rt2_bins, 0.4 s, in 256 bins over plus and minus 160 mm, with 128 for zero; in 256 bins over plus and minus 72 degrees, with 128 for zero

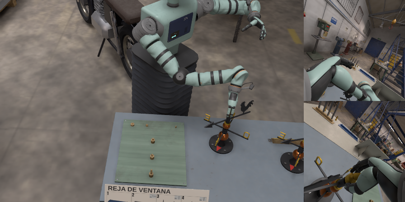R 578 -113 1003, 1 0 -100, 43 -90 0, 29, tips 13 18 104, 20 60 105, 5 59 105. L 452 120 1322, 13 -94 -31, -99 -13 -3, 81, tips 13 10 103, 18 -89 104, 3 -89 105. Base. Camera 1112 -1195 2124, -52 51 -68, 67 74 4

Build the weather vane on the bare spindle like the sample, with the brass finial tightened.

0 127 128 127 128 128 212 163 128 128 128 128 128 128 128 128 128 128 128 128 128 128 128 0 128 128 128 128 128 128 128 128 128 128 128 128
